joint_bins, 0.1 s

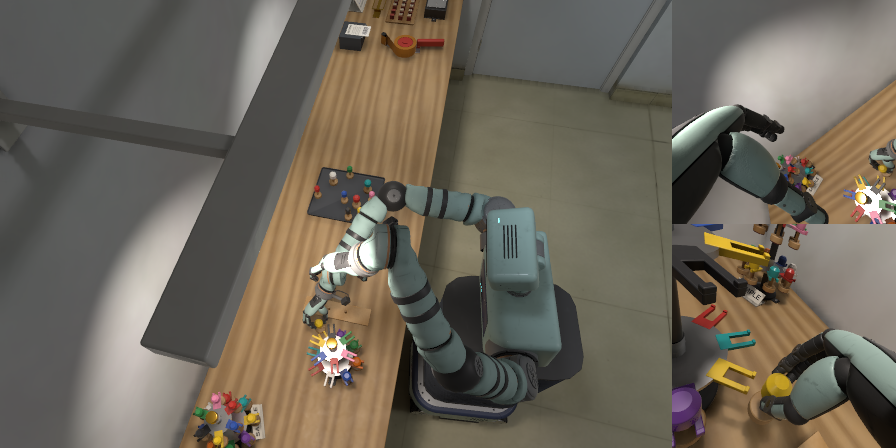R joints 104 32 -104 75 106 -26 52, 587 63 111, -18 33 -93, 89 47 -1, 20, tips 13 22 104, 18 54 105, 3 55 105. L joints 151 46 -83 49 149 -131 85, 486 113 641, 0 0 -100, -100 0 0, 81, tips 13 10 103, 18 -89 104, 3 -90 105. Torso joints 223. Base. Camera 405 470 1498, 11 -49 -87, -99 -11 -6

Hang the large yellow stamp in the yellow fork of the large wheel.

129 127 127 128 127 129 130 19 128 128 128 128 128 128 128 128 128 128 128 128 128 128 128 128 255 128 128 128 128 128 128 128 128 128 128 128 128 128
